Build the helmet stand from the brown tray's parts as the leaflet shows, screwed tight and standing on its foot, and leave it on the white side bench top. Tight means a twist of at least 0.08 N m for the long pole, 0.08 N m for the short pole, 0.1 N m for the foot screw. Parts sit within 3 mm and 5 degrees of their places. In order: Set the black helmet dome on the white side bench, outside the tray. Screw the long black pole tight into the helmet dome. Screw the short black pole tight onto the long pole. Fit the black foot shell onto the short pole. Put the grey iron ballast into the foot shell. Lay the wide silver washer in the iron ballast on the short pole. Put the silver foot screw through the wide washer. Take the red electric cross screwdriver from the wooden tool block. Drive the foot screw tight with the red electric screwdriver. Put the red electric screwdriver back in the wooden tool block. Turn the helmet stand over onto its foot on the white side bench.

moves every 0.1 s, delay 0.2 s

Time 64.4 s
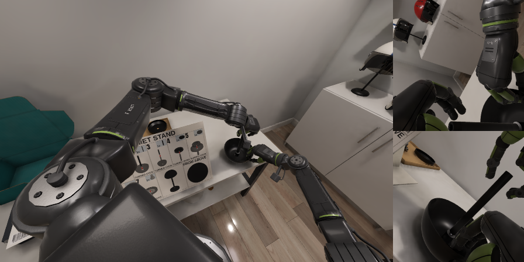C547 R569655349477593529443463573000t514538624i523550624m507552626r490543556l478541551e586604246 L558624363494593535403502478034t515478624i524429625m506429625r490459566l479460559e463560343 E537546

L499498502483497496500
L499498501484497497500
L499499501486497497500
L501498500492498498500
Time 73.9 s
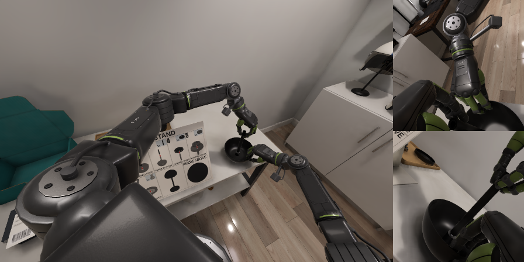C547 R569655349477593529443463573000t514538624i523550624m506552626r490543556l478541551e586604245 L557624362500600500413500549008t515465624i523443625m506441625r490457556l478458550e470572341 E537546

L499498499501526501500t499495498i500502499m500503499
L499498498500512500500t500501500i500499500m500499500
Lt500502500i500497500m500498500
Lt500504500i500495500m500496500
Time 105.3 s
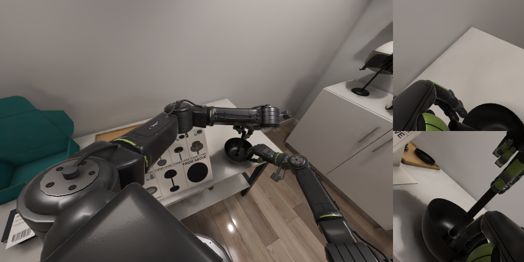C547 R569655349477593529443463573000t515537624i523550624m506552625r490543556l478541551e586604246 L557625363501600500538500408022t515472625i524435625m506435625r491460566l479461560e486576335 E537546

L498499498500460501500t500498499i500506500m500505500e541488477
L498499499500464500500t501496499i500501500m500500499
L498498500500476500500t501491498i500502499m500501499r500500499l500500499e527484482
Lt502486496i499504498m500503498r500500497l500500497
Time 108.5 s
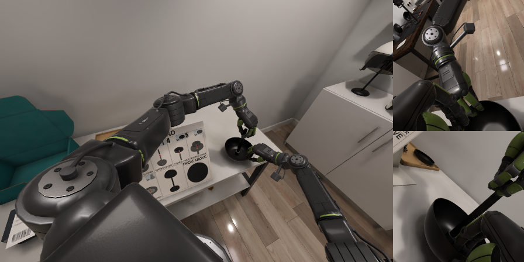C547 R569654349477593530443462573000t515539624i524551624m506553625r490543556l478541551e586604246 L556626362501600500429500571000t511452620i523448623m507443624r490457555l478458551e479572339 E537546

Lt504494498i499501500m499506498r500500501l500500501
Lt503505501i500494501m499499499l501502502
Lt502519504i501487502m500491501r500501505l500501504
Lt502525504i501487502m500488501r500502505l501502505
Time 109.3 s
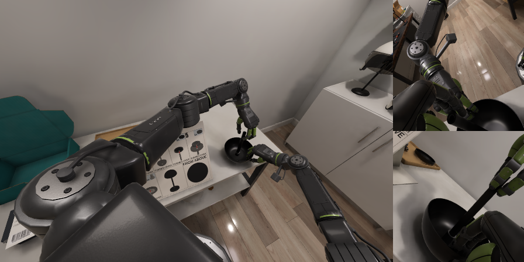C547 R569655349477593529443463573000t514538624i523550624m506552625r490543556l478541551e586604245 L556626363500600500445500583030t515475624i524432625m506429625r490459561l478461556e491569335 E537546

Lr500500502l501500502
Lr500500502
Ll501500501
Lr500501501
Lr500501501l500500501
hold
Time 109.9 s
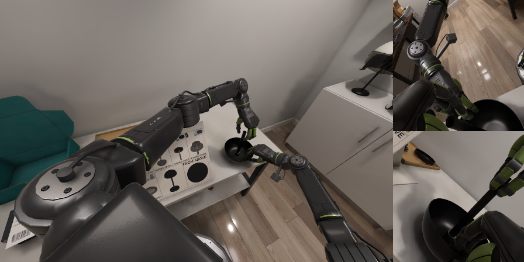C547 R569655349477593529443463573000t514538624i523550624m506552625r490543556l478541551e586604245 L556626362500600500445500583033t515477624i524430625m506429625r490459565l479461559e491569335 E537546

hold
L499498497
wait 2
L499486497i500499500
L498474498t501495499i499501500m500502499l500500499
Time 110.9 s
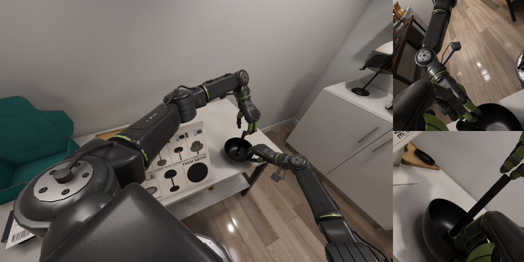C547 R569654349477593529443463573000t514538624i523550624m506552625r490543556l478541551e586604245 L554616363500600500446500584030t515475624i524429625m506430625r490459566l479461560e488566337 E537546

L454484525503507501500t499505501i500499500m500498501r500500501l500500501
L452484526503507501500i500496501r500500502l500500502
L452486525503507501500t499511502r500500502
L453486523503507501500r500500501l500500501
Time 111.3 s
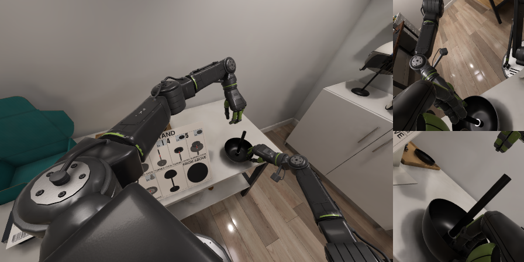C547 R569655349477593529443463573000t514538624i523550624m506552625r490543556l478541551e586604245 L537609374500600504453496588020t515469623i523433625m506434624r490460564l479461558e480561341 E537546

L451489520502506502500
L449493517502505502500
L447500511502504502500
L447505505502504501500e461502502
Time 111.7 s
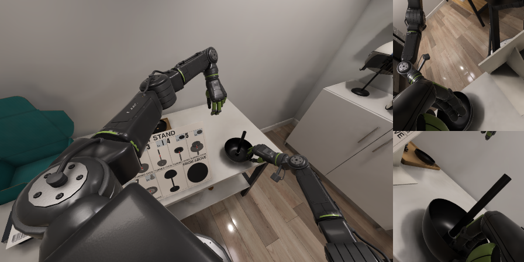C547 R569655349477593529443463573000t514538624i523550624m506552625r490543556l478541551e586604245 L516604384499600507462493592030t515476624i523431625m506431625r490460566l479461560e472557343 E537546

L446512499502503501500e454504500
L447516494
L450519490501500501500
L451521488
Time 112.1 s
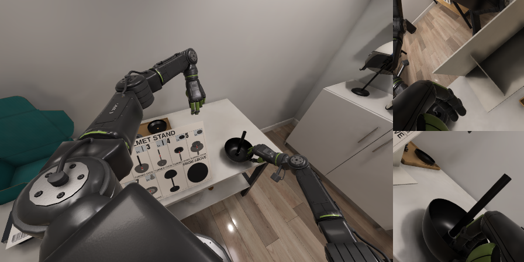C547 R569655349477593529443463573000t514538624i523550624m506552625r490543556l478541551e586604245 L493608387498599511467489594030t515476624i523431625m506431625r490460566l479461560e454558343 E537546

L451522487501499501500
L451523487
L452522488
L451522488501500500500
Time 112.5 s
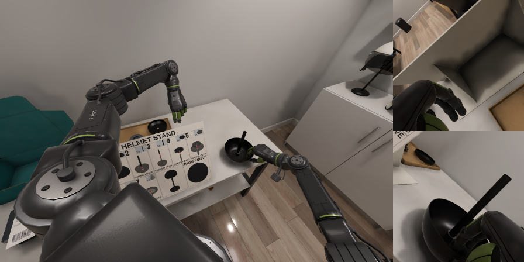C547 R569655349477593529443463573000t514538624i523550624m506552625r490543556l478541551e587604245 L472617382497599512466487593030t515476624i523431625m506431625r490460566l479461560e434562338 E537546

Rt501512496m500494498 L450522488501499501500
L451521488
L451522488
L453522489501500501500
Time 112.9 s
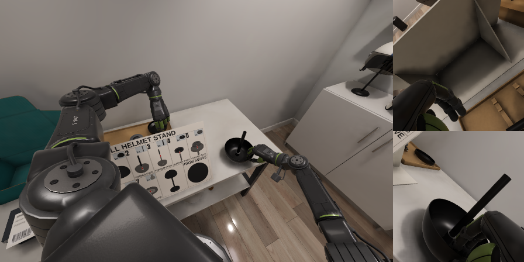C547 R569655349477593529443463573000t514538624i523550624m506552626r490543556l478541551e587604246 L451628378496599513465486593030t515476624i523431625m506431625r490460566l479461560e419563331 E537546

L462524490
L473526492
L487527495501500500500
L496525498
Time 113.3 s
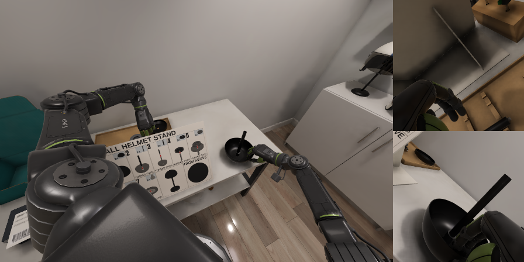C547 R570655349477593529443463573000t514538624i523550624m506552626r490543556l478541551e587604246 L433638374495599514465485593030t515476624i523431625m506431625r490460566l479461560e411563325 E537546

L501514499
L501504498
hold
hold
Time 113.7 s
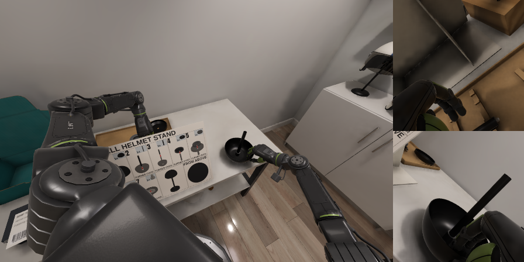C547 R570655349477593529443463573000t514538624i523550624m506552626r490543556l478541551e587604246 L431647374495599515465484592030t515476624i523431625m506431625r490460566l479461560e412566325 E537546

L500498499
hold
L501503500t500497500i500501500m500501500e506501505
L501512501t501493499i500503499m500503499r500500498l500500498
L501518502t500497500i500501500m500501500r500501500l501500500
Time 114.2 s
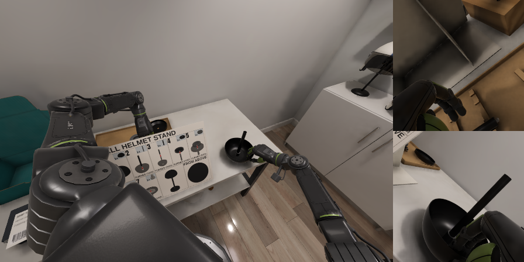C547 R570655349477593529443463573000t514538624i523550624m506552626r490543556l478541551e587604246 L430647374495599515465484592030t515476624i523431625m506431625r490460566l479461560e412566325 E537546

L500520501t500501500r500500501
L500518502l500500501
L500515501
L500512500
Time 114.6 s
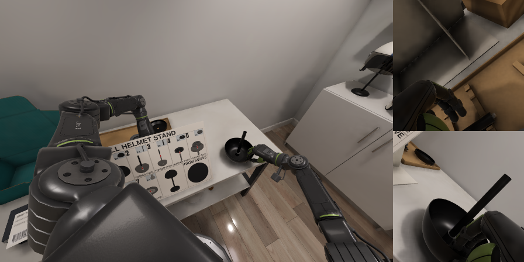C547 R569655349477593529443463573000t514538624i523550624m506552626r490543556l478541551e587604246 L431654375495599515465484592025t515472624i523432625m506432625r490460566l479461559e416569328 E537546

L500511500
L500508500
hold
hold
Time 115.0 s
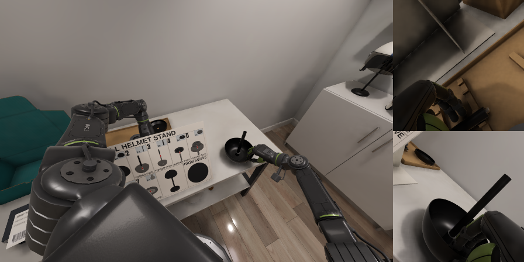C547 R569655349477593529443463573000t514538624i523550624m506552626r490543556l478541551e587604246 L431661376495599515465485592027t515474624i523432625m506432625r490460566l478461560e420574329 E537546

hold
hold
L500498499
L501498500
hold
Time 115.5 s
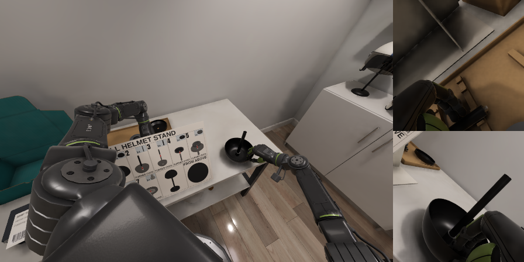C547 R570655349477593529443463573000t514538624i523550624m506552626r490543556l478541551e587604246 L431662376495599515465484592027t515474624i523432625m506432625r490460566l478461560e421574329 E537546

hold
hold
Lt500496500i500504500m500505500
hold
Li500505500m500505500
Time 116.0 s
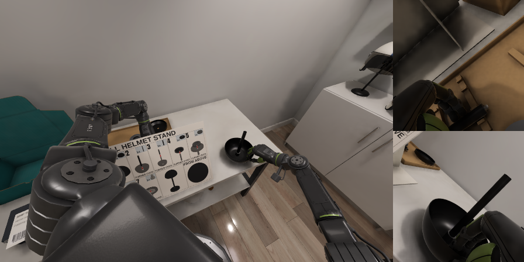C547 R569655349477593529443463573000t514538624i523550624m506552626r490543556l478541551e587604246 L431662377495599515465484592026t515474624i523432625m506432625r490460566l478461560e421575330 E537546

Lt500497500i500505500m500505500
Li500505500m500505500
Lt500497500i500505500m500505500
Lt500497501i501500500m500500499
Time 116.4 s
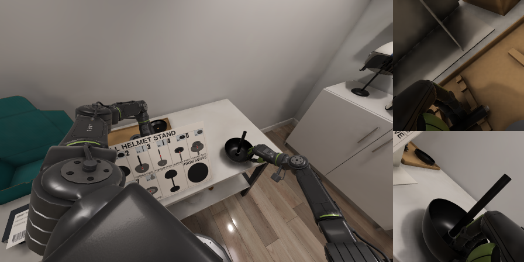C547 R569655349477593529443463573000t514538624i523550624m506552626r490543556l478541551e587604246 L431662377495599515465484592015t515469624i523439625m506439626r490460566l478461560e421575330 E537546

Lt500499500i500499499m500499499
Lt500496499i499504499m500504499r500500499
Lt501492497i499508498m500508498r500500497l501500497
Lt501488496i499509498m500509497
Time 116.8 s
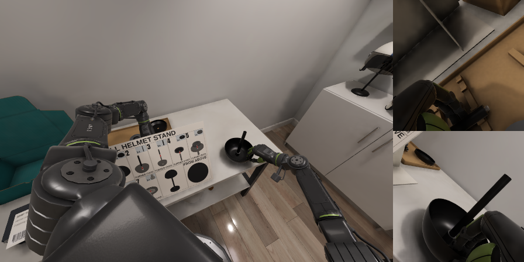C547 R569655349477593529443463573000t514538624i523550624m506552626r490543556l478541551e587604246 L431662377495599515465484592014t515467624i524439625m506439625r490460566l478461560e421575330 E537546

Lr500500497
Lt501487496i498508498m499508497r500500497l501500497
Rt502512496 Lt501488496
Lr500500497l500500498
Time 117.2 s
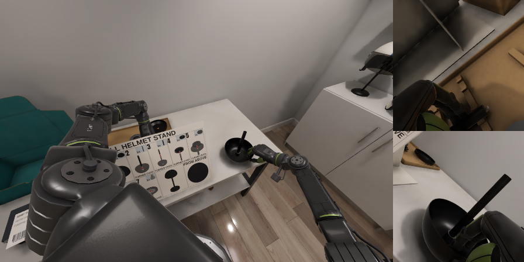C547 R569655349477593529443463573000t514538624i523550624m506552626r490543556l478541551e587604246 L431662377495599515465484592010t515466624i524441626m507441626r490460563l479461557e421575330 E537546

Li499508497r500500497l500500498
hold
L500493499m500509496r500499498l500499498
L500484499
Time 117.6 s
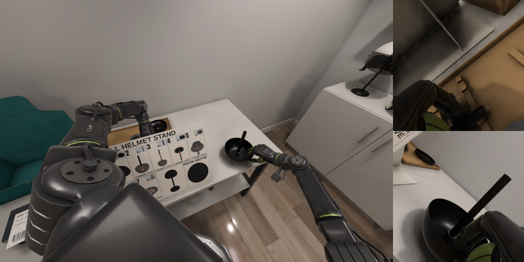C547 R569655349477593529443463573000t514538624i523550624m506552626r490543556l478541551e587604246 L431662377495599515465484592010t515466624i524441626m506441626r490460559l479461554e421575330 E537546

L501474498
L502466498i499507498m499508496r500499499l500499499
L509465503502497501500
L523468511505492503500
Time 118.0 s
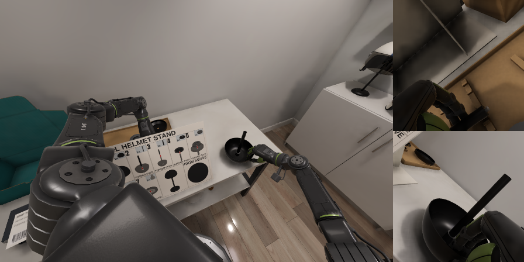C547 R569655349477593529443463573000t514538624i523550624m506552626r490543556l478541551e587604245 L431655377495599515465484592010t515466624i524442625m507442626r490459558l479460552e418571329 E537546

L536473518509489504500r499499499l500499499
L544476522511487504500e510493508
L546479523511486505500
L547479523512485505500
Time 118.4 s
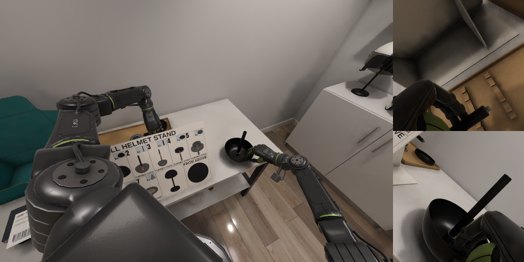C547 R570655349477593529443463573000t514538624i523550624m506552626r490543556l478541551e587604246 L442642383488597523455474586010t515467624i524442626m506442625r490458556l478458551e416566328 E537546

L547478521512486504500
L548476518513486504500
L549475515513487504500
L550475512514488503500
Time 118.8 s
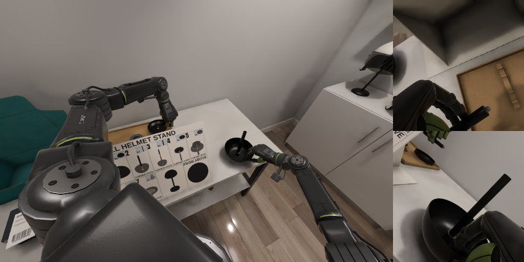C547 R569655349477593529443463573000t514538624i523550624m506552626r490543556l478541551e587604245 L461633394475590535441457569010t515467624i524442626m506442625r490458556l478458551e423564333 E537546

L550474509514490503500
L550473505514491502500e526491511
L549472501514491502500
L549471498515492502500
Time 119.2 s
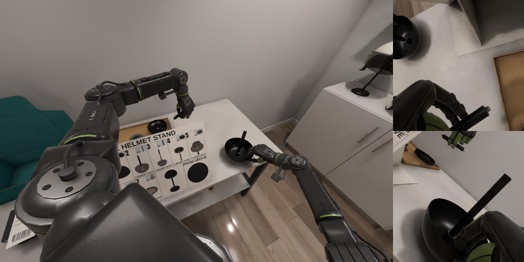C547 R569655349477593529443463573000t514538624i523550624m506552626r490543556l478541551e587604245 L481623400464581547434442548010t515467624i524442626m506442625r490458556l478458551e432563338 E537546

L549472496515493501500
L549472494515494501500
L548473490515494500500
L548474486516494498500
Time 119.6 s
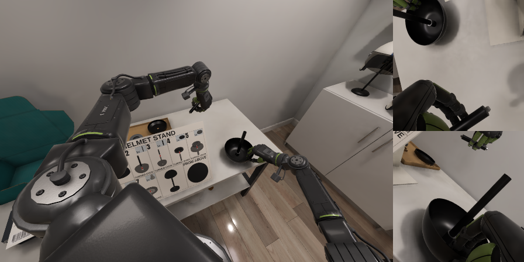C547 R569655349477593529443463573000t514538624i523550624m506552626r490543556l478541551e586604245 L502611400456568558431433526010t515467624i524442626m506442625r490458556l478458551e444559341 E537546

L546476481517495496500
L545478477518496494500e528494502
Ri498494498m500494497 L542480474518496493500
L540482472517497492500
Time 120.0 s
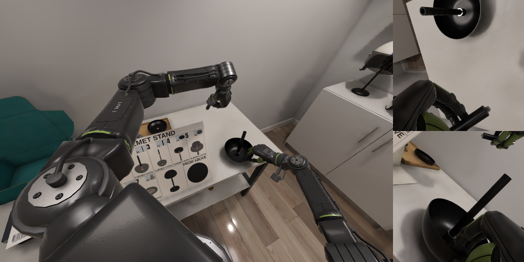C547 R569655349477593529443463573000t514538624i523550624m506552626r490543556l478541551e586604245 L522600395453555569427432504009t515467624i524442626m506442625r490458556l478458551e456557343 E537546

L537485471517498491500
L532490472516499490500
L528494473516500490500
L524498474516500490500
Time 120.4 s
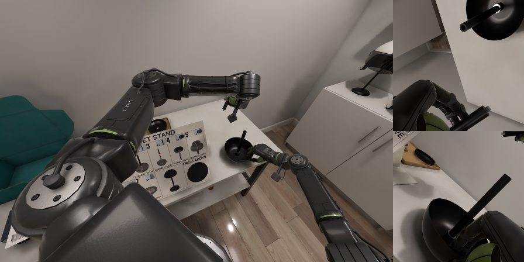C547 R569654349477593529443463573000t514538624i523550625m507552626r490543556l478541551e587604245 L539592384455541579420443484009t515467624i524442626m506442625r490458556l478458551e466555343 E537546

L520502476516501489500
L516504477516502489500e512509497
L514507478515503489500
L512509479515504489500
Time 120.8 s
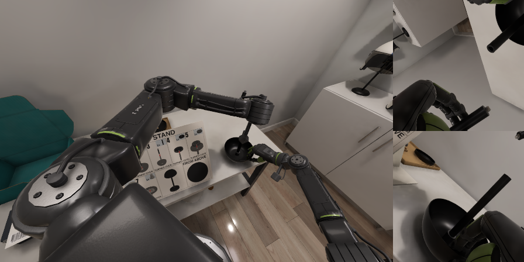C547 R569654349477593529443463573000t514538624i523550625m507552626r490543556l478541551e586604245 L549591374461528588412461473009t515467624i524442626m506442625r490458556l478458551e474559342 E537546

L510511480515504489500
L509511481515504489500
L509513482514504489500
L508515484513503490500
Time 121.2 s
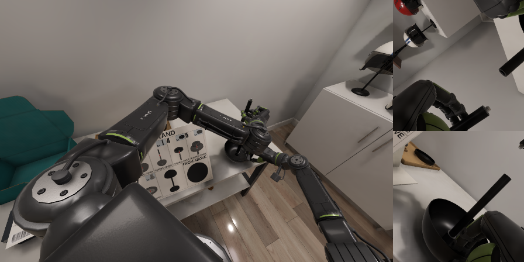C547 R569655349477593529443463573000t514538624i523550625m507552626r490543556l478541551e586604246 L554596366470513594406483472009t515467624i524442626m506442625r490458556l478458551e478566341 E537546

L506517487510502492500
L503519493506501496500
L500515498e504508496
L499507499t502488497i498508497r500499500e502501499
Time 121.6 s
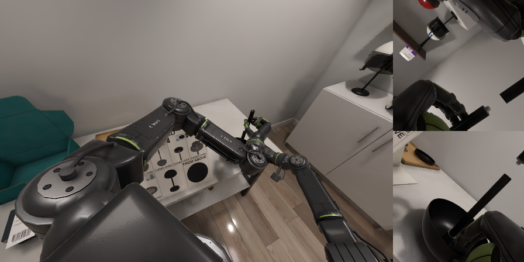C547 R569655349477593529443463573000t514538624i523550625m507552626r490543556l478541551e586604246 L558602361474501597403500474009t515467624i524442626m506442625r490458556l478458551e482574338 E537546

hold
hold
L500498499
hold
